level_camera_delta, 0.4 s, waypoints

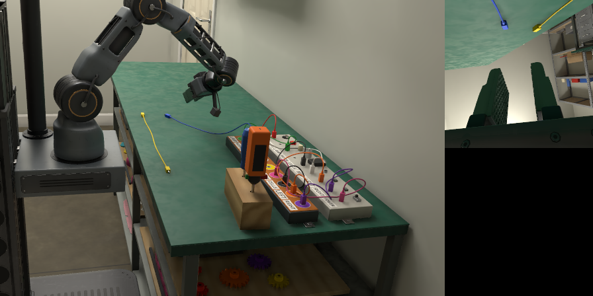R -71 453 1644, -59 61 53, -68 -1 -73, 28. Base. Camera 576, 3 36 93, 100 -8 0

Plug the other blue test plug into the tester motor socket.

R460541561511510511500 B500500500
